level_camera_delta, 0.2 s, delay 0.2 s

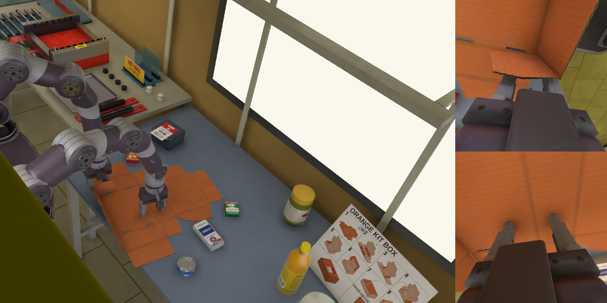R -52 1344 1147, 0 100 0, 86 0 51, 66. L -269 1326 1220, 1 100 0, -85 1 -52, 47. Base. Camera 1358, 12 65 75, 98 -17 0

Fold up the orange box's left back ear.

R499511499500499499499 L509495538500472500476 B500500500
